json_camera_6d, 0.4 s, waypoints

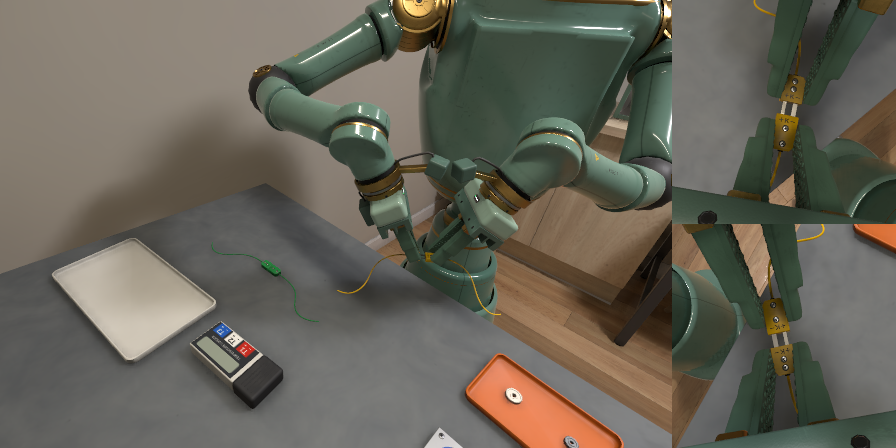R 124 42 571, 44 78 45, -9 54 -84, 15. L 167 46 569, -55 67 50, 8 -55 83, 15. Camera 459, 6 -83 -56
{"right": {"position": [0.124, 0.042, 0.571], "rotation": [0.894, -0.328, -0.305, -0.088, 0.540, -0.837], "gripper": 0.015}, "left": {"position": [0.167, 0.046, 0.569], "rotation": [-0.833, -0.495, -0.247, 0.083, -0.553, 0.829], "gripper": 0.015}}

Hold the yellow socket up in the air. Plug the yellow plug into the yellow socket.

{"right": {"position": [0.136, 0.043, 0.571], "rotation": [0.894, -0.332, -0.302, -0.079, 0.546, -0.834], "gripper": 0.000}, "left": {"position": [0.167, 0.046, 0.569], "rotation": [-0.832, -0.496, -0.248, 0.083, -0.553, 0.829], "gripper": 0.000}}
